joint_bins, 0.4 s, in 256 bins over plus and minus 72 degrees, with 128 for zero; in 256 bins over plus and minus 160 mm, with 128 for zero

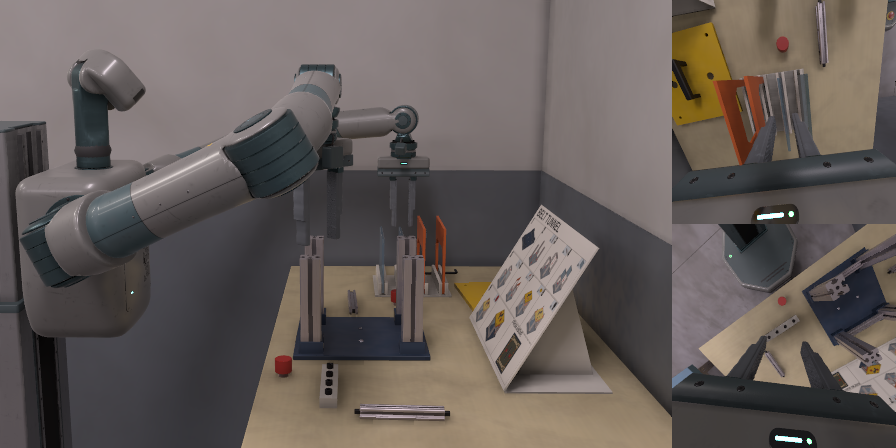R joints 115 30 -81 111 -61 101 -51, 473 -97 278, 0 0 -100, 68 73 0, 64. L joints 114 54 -110 64 103 -96 -82, 666 553 174, 0 0 -100, -100 0 0, 30. Torso joints 553. Base. Camera 519 -1511 580, -1 98 -20, 100 1 0

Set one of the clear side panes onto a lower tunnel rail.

128 128 128 128 128 128 128 127 125 130 124 132 128 135 129 60 128 128 128 128
